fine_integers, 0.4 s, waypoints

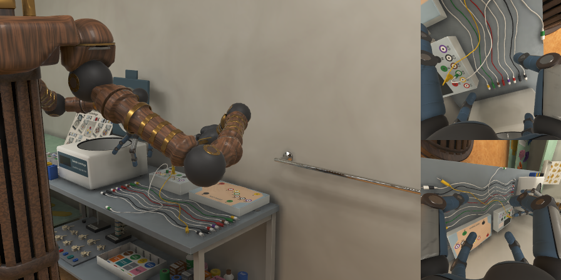R 516 -252 270, 0 71 -70, 72 49 50, 122, tips 0 -77 179, 68 0 179, 0 65 179, -66 0 179. L 593 181 180, 1 0 -100, -91 -42 -1, 127, tips 0 78 179, 146 0 158, 0 -69 179, -146 0 157. Base. Camera -650 -1413 755, 71 66 -24, 68 -73 -1
51614,-25155,27013,-10326,-24453,-10220,12240,0,-7709,17930,6751,-5,17907,-7,6490,17892,-6635,-15,17900,59312,18093,17999,-26388,16884,-163,12703,0,7774,17890,14609,5,15753,-17,-6889,17911,-14577,-2,15726,0,0,0

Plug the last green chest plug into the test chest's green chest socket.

51610,-25143,27047,-10331,-24460,-10207,8783,0,-5918,17930,4841,-5,17914,-7,4572,17900,-4720,-15,17908,51740,18287,17361,-24760,19339,-44,9413,0,6151,17891,14550,5,15746,-17,-4960,17916,-14585,-2,15717,-10,-5,2
